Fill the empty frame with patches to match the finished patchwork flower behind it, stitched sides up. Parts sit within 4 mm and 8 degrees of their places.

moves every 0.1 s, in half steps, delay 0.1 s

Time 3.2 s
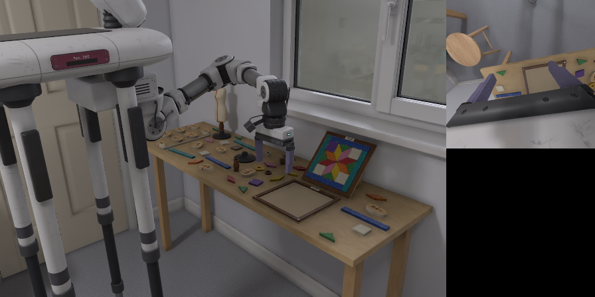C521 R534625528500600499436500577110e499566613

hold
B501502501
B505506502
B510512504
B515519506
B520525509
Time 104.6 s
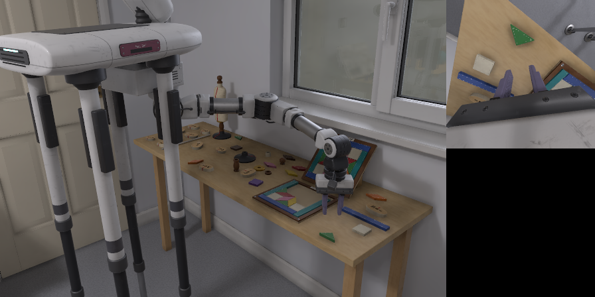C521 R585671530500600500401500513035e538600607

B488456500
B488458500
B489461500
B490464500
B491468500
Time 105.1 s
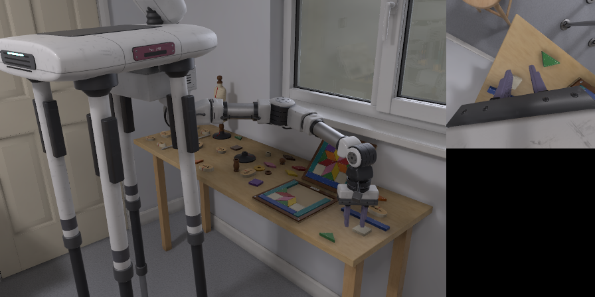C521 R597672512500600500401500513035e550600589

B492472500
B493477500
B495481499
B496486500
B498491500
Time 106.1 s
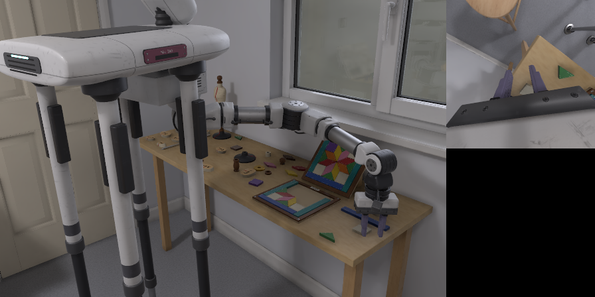C521 R603672502500600500401500513035e556600578

R501500508500496500500
R505500521500490500500
R514500546500476500500
R520500573500464500503
R528500600500450500500
R530500617500442500500
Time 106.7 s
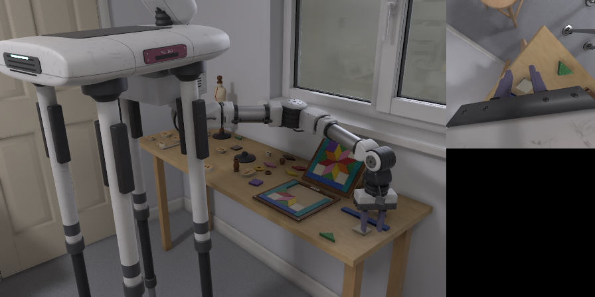C521 R606672512500600500400500494035e555600589

R533502623500438500500
R533504621500440500500
R528518600500448500500
R520530575500460500500
R512532545500476500500
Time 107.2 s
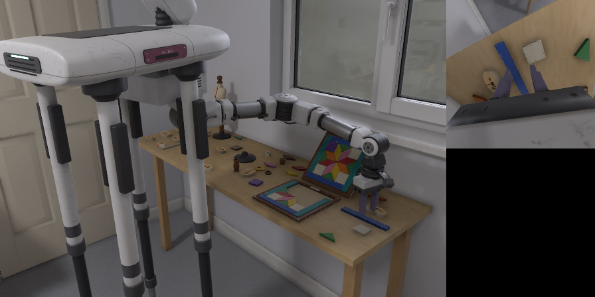C521 R613674541500600500415500447038e550601606

R507524525500488500500
R503512507
hold
R500500500
hold
hold
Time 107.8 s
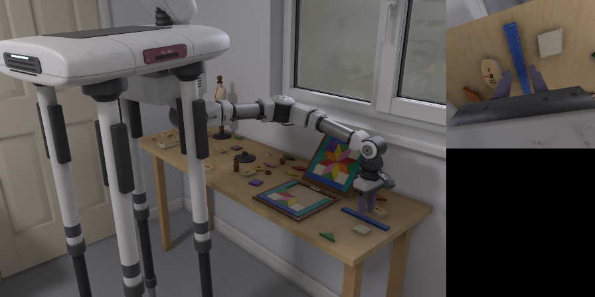C521 R614678545500600500419500441038e550603607

R499510502
R498518503
R498524503
R498522503
R497518500
R500512500
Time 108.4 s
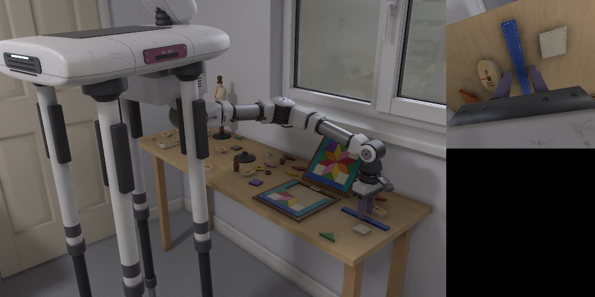C521 R614682546500600500419500441038e549605607

R500506500
hold
hold
R500500500502500501481
hold
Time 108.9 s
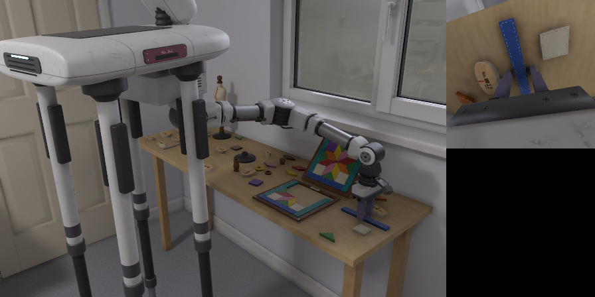C521 R614684546500600500419500441038e550605607

hold
hold
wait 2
R500488500
R499476502
R497458508
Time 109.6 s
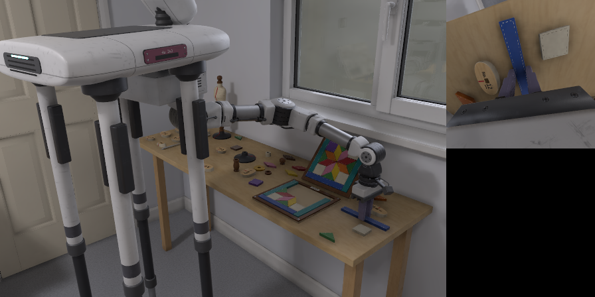C521 R614682546500600500419500441022e550604607

R489450519
R474454540500498500500
R459466562
R445484586
R436494602
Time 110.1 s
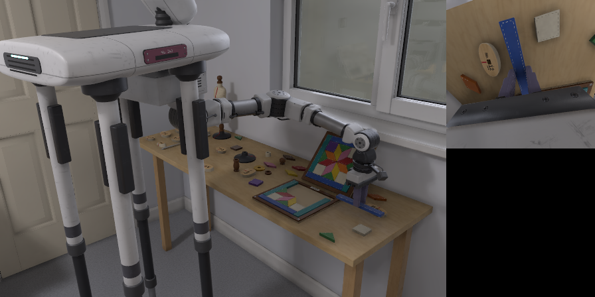C521 R608673555500600500420500440022e543598621

R428500613
R425500614
R427500610500498500500
R432504604
R444514587
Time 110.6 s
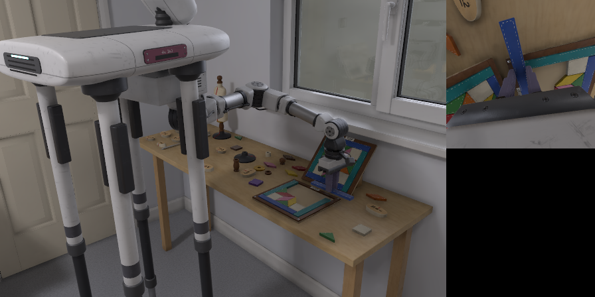C521 R590672582500600500420500440022e522595644

R457524565
R474526540
R486520520e485514511
R495510507
hold
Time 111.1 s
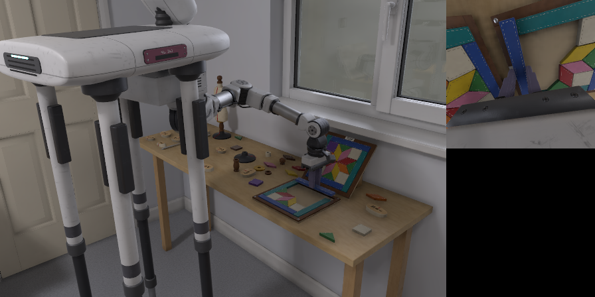C521 R581677595500600500420500439022e513597650

hold
hold
hold
R502508501
R502514501
R502518501
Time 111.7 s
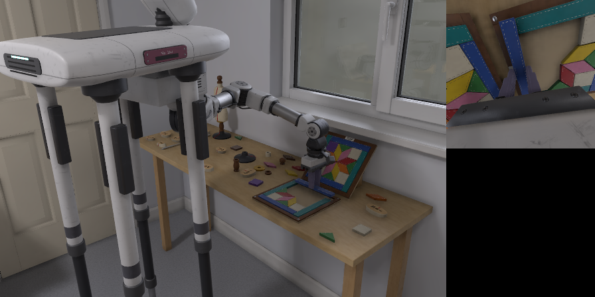C521 R581679595500600500420500439022e513598650

R502518501500498500500
R500516500
R500512500
R503506500
hold
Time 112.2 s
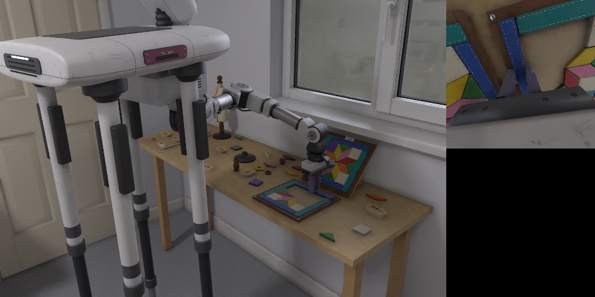C521 R582682595500600500421500439022e514599650

hold
hold
R503500500500500500510
R503500500500500500505
hold
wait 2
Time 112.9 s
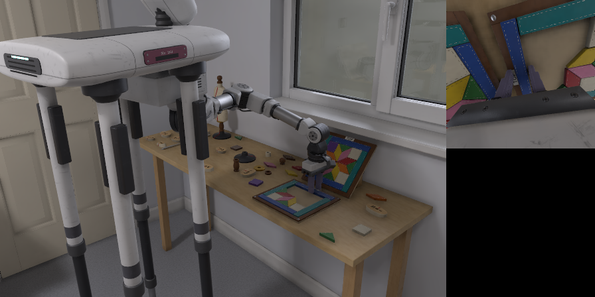C521 R582682595499600500421500439027e514599650

hold
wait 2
R499490502
R498480499
R502466490
R508460474500500500531
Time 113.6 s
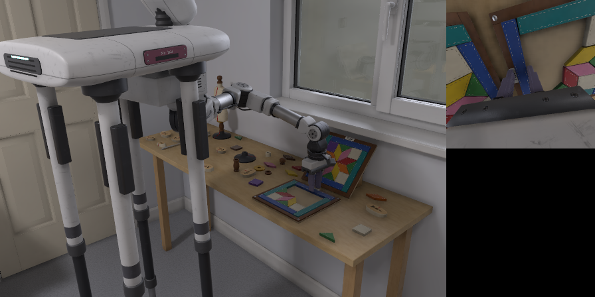C521 R582679594499600500421500439027e514598650

R520468448
R529484417
R540498384500498500500
R549500361
R554500347
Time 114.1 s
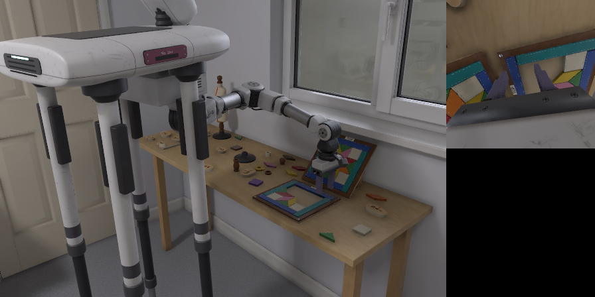C521 R590675572499600500421500438058e530597637

R555500345
R552502349500498500500
R548508358
R541520382498498499500
R532532410
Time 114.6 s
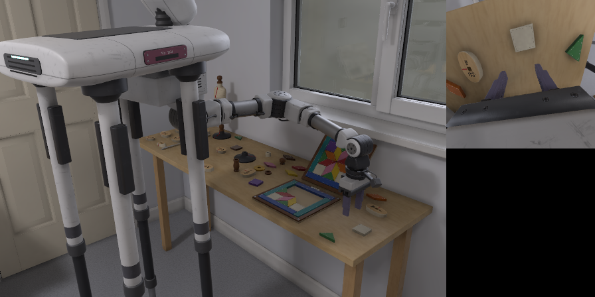C521 R603676536499600500422500438058e550601607

R521534446
R511526471
R506514492
hold
hold
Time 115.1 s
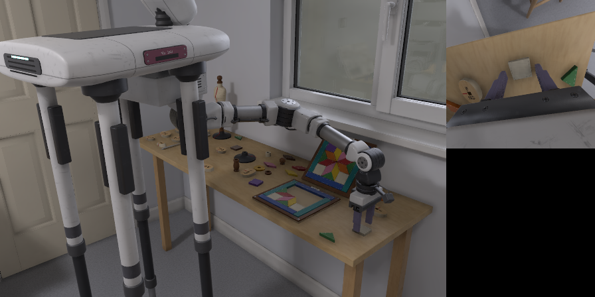C521 R606681528500600500422500437058e553604599

R500500500
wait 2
R500506500
R500514500
R499514502
R500510500500500500482
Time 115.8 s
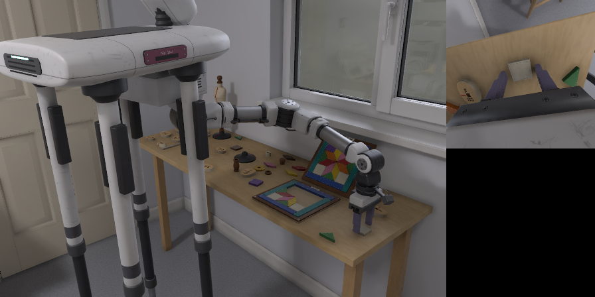C521 R606683528500600500422500437058e553605599

R500504500
hold
hold
hold
hold
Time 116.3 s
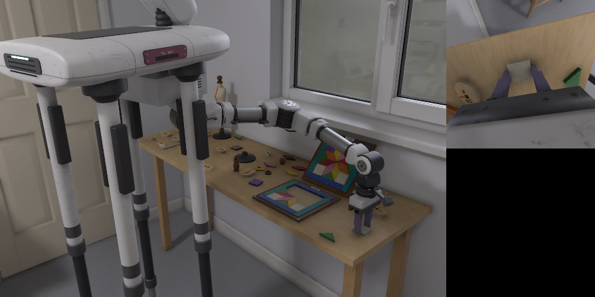C521 R606684528500600500422500437043e553605599

R500498500
R500488500
R499476502
R496460509
R491450520
R482454543
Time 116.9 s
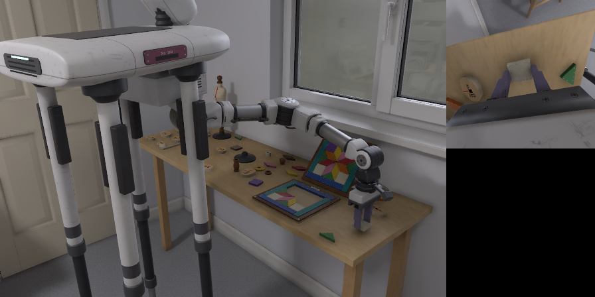C521 R605677530500600500422500437043e552601602

R470468567e472486571
R459486593
R450494609500502500500
R443502619
R443498623
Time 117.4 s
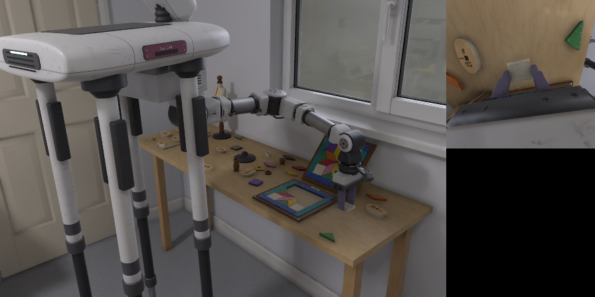C521 R595673553501600500421500438043e540598625

R444502622
R450504614500502500500
R458514595
R467524572
R480526542
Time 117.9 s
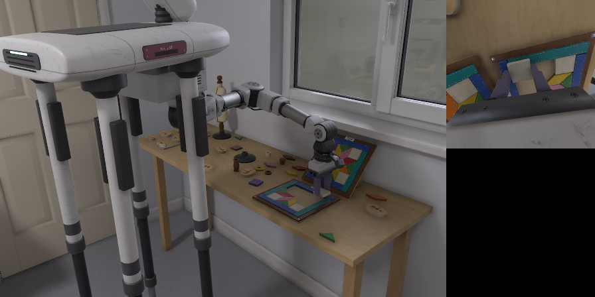C521 R582675578501600500421500439043e522597644

R489522522
hold
hold
hold
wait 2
R500506500
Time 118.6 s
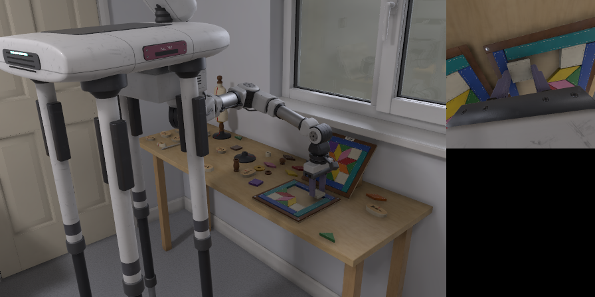C521 R581678581500600500421500439043e520598646

R500512500
R500516500
R502514501
R503512500
R503508500
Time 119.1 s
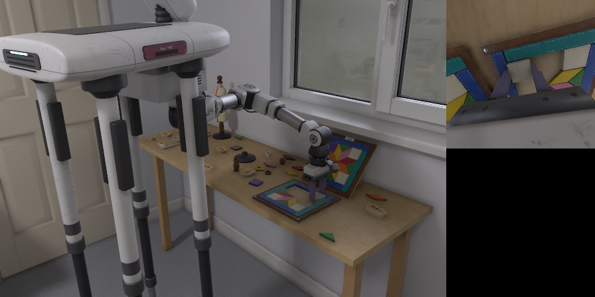C521 R581681581500600500421500439043e520599645

R503504500
R503502500
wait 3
R500500500500500500510
R500500500500500500505
hold
hold
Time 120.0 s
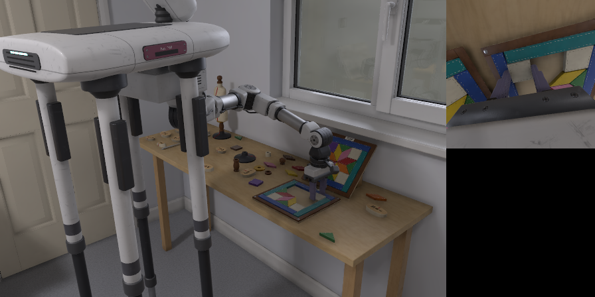C521 R582682581500600500421500439044e521600645

hold
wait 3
R500490500
R499480502
R493470507
R481466516500498500510
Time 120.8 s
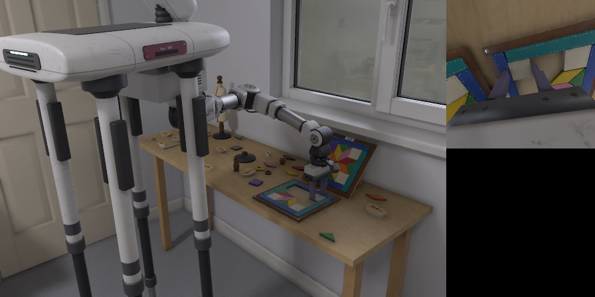C521 R581679581500600500421500439048e520598646

R459472535500494500500
R434484552500492500500
R405496573500490500500
R389500586500488500500
R378500593502486501500
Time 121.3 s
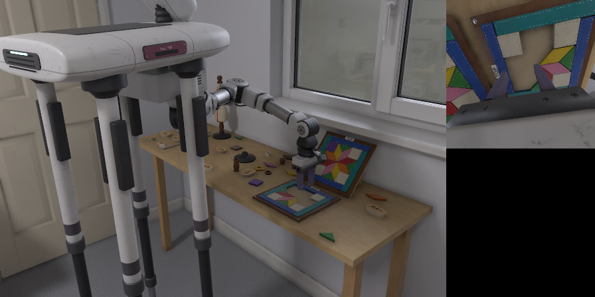C521 R566675593501600500424500434058e499593657

R377500595502486501500
R380502594500486500500
R386506586499486502500
R405518573499488502500e370492501
R428530554500492503500e405506497
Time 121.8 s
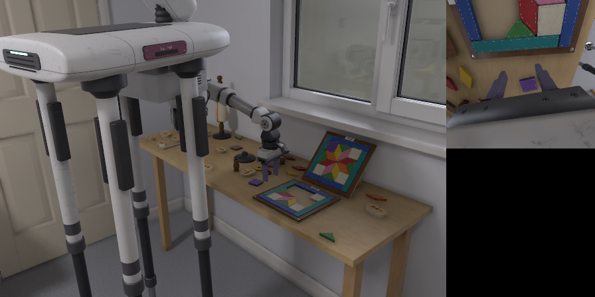C521 R536675616501600500433500426058e461587663

R456532535e441512497
R479524517500498500500e475506497
R494514505e494506498
hold
hold
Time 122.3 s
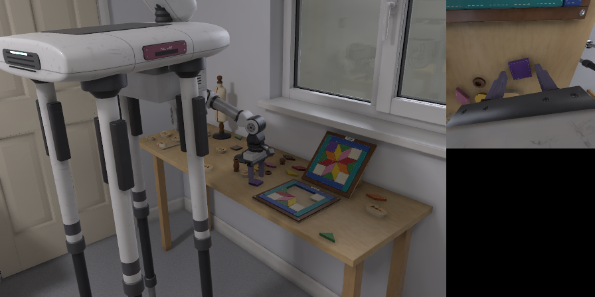C521 R527681622500600500435500424058e453590662

hold
hold
R498508503
R498516503
R498518503
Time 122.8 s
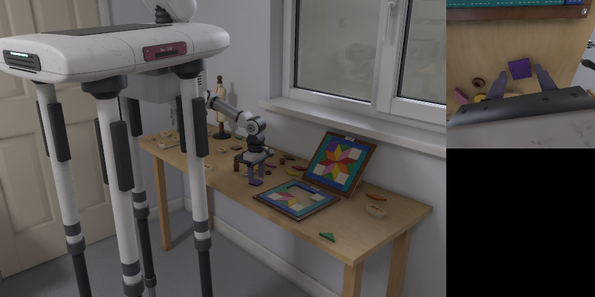C521 R527683622500600500435500424058e453590662

R500512500500500500482
hold
hold
hold
hold
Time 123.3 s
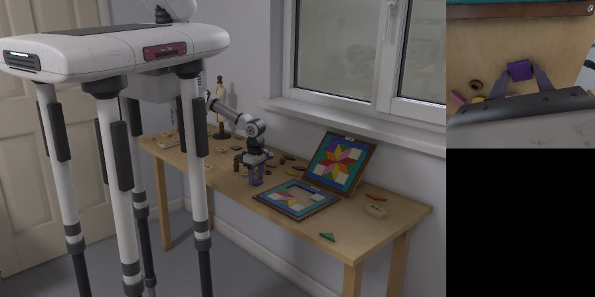C521 R527684622500600500435500424044e453591662

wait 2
R500490500
R502476501
R507460497
R516450492502502501500
R537454479502506501500
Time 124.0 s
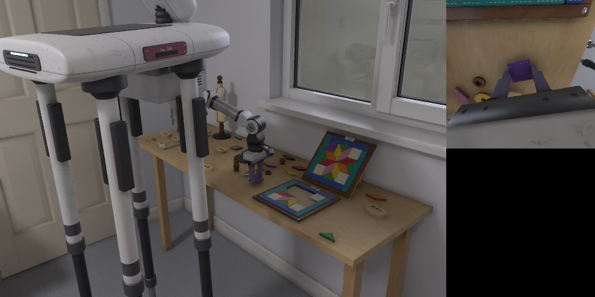C521 R528679622500600500435500424043e453587662

R560468466500510500500
R583486455500514500500
R598496447500518500500
R606502443500518500500
R602506445500516500500
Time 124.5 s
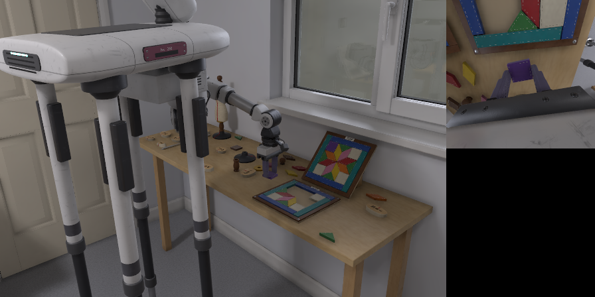C521 R547673612500600500427500432043e479588662

R584514454498514499500
R564524464498512499500
R539526479
R522520489
R507510497501502498500
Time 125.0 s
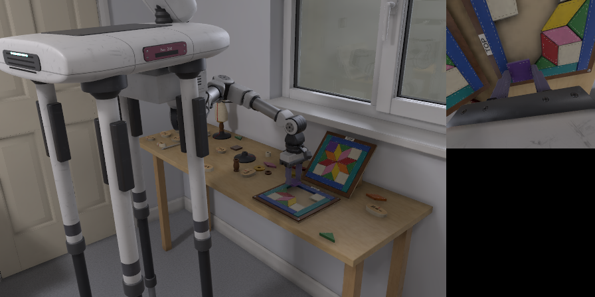C521 R564678603500600500421500439043e497593658

hold
R499500502500500500500
hold
hold
hold
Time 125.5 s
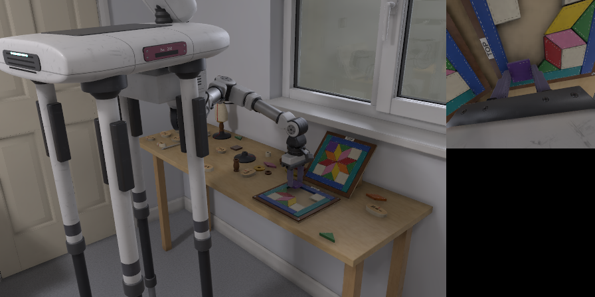C521 R564678603500600500421500439043e497593658

R501502498
R501508498
R501514498
R500516500
R499512502
R500508503
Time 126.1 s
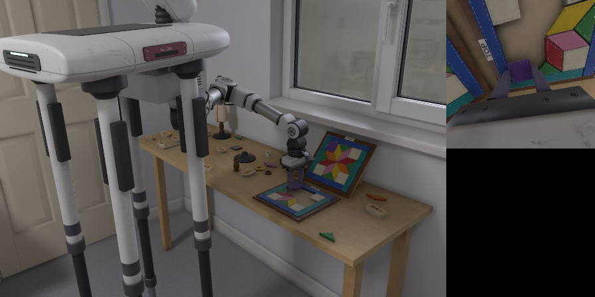C521 R564681603500600500421500439043e497595658

R500504503
R500502503
hold
hold
hold
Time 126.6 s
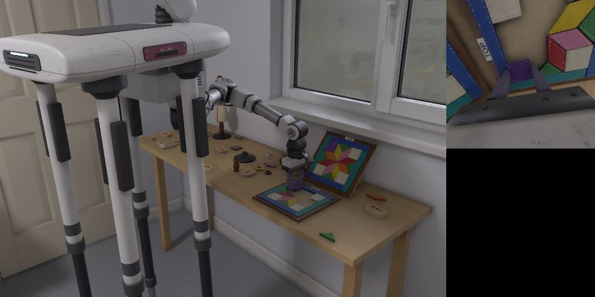C521 R564682603500600500421500439043e497595658

hold
hold
R500500500500500500510
R500500500500500500505
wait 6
R500492500
R499482502
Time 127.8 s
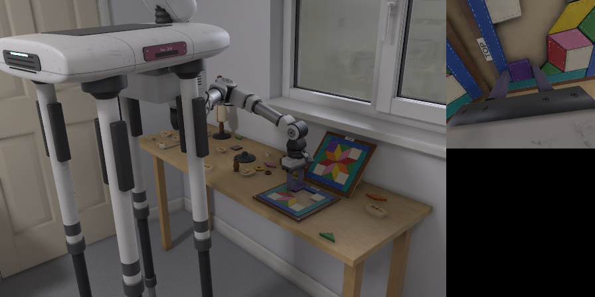C521 R564682603500600500421500439048e497595658

R496468509498496499500
R489462519498490496500
R477470543495480494500e432494521
R463486567492468490500
R453496594490456486500
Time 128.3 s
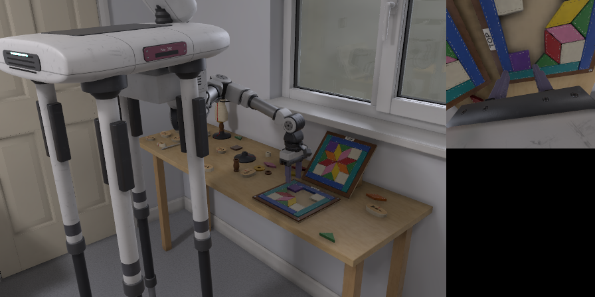C521 R561675609503600498427501432048e484592661

R446498611490448483500
R444500625491444479500
R445500630493442478500
R449500632494442477500
R452498635496442478500
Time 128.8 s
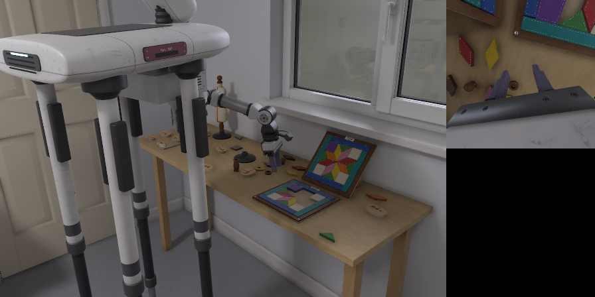C521 R547674638522598496466504406048e446595661

R452498638499440477500
R456498640502440477500
R459498642504442476500
R460498643506442477500
R462496644509442480500
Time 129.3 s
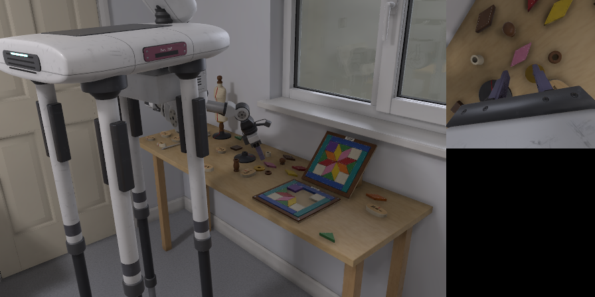C521 R535674673539591512517506402048e423600652

R464496646512440479500
R466496650514440480500
R468496651515440482500
R469496652517442483500
R472496651519442484500
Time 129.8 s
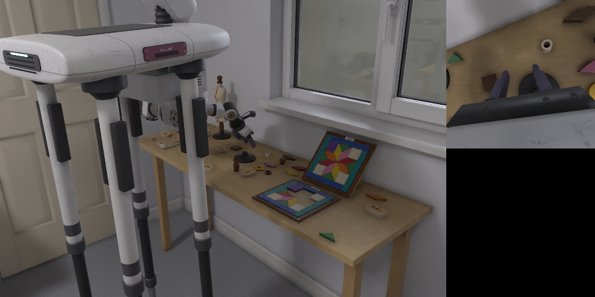C521 R525673710540581543564509424048e420610649

R474496653520440485500
R476496652522440489500
R477498648523442492500
R480502640522446493500
R484516616518454495500
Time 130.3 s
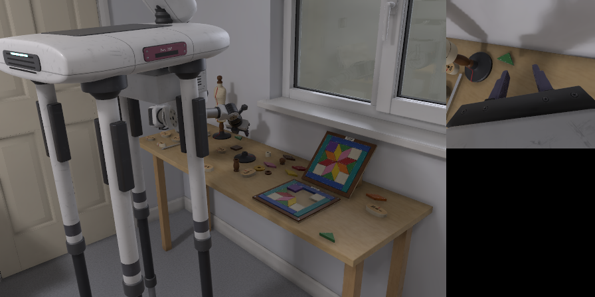C521 R518672747519568571593510465048e435621654

R491528589515464496500
R498532552511478498500
R502524526507488500500
R504512508
R503504502e509494501
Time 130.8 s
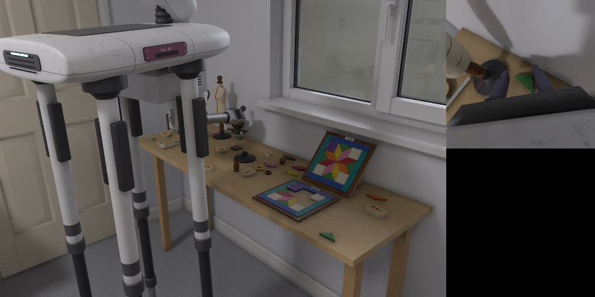C521 R515678764503561579599511488048e448626656

hold
hold
hold
hold
hold
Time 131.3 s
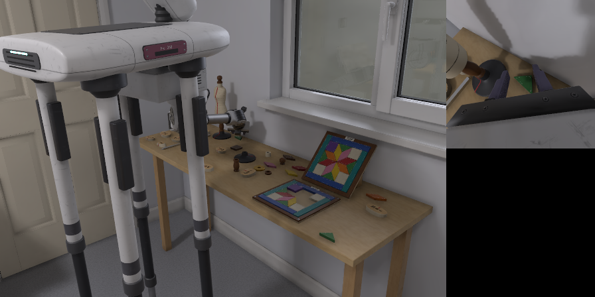C521 R515678764503560580599511488048e449625656

hold
R502502501500500500464
R500504503
R500506503
R500508503500502500500
R502510504
R501512506
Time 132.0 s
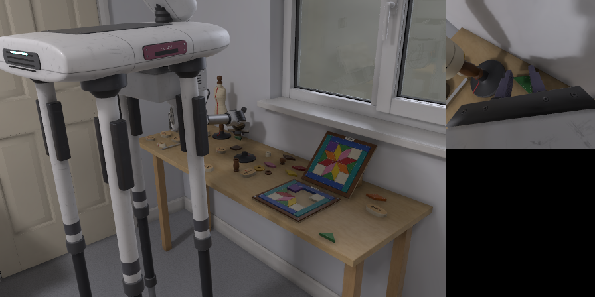C521 R516680765504560580599511487018e449625656

R502514511
R501514516
R501510508
R502504494
R504500476
